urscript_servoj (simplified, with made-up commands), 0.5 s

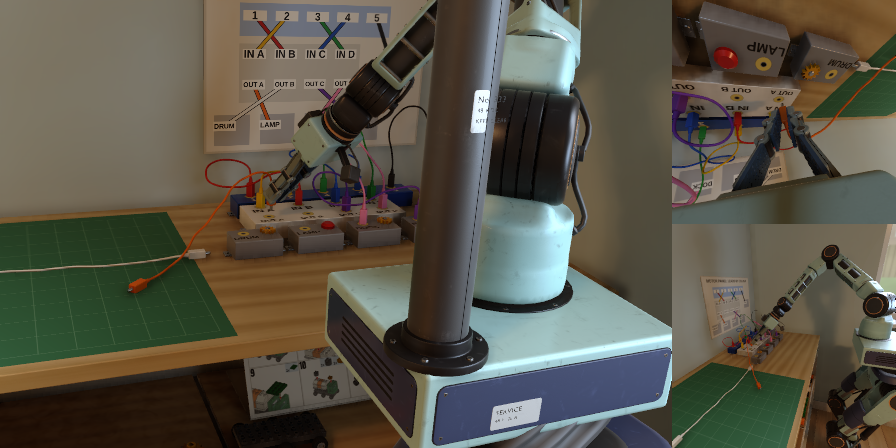R joints 40 49 42 109 19 -1 -67, 653 36 87, 58 34 -74, -50 87 1, 12. Torso joints 350. Base. Camera -597 453 501, 87 -37 -34, -37 -93 6
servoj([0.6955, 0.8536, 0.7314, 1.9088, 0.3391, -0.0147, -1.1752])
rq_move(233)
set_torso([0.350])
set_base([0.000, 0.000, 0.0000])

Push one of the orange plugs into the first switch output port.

servoj([0.6671, 0.8685, 0.7093, 1.8700, 0.3386, -0.0035, -1.1700])
rq_move(242)
set_base([0.000, 0.000, -0.0001])
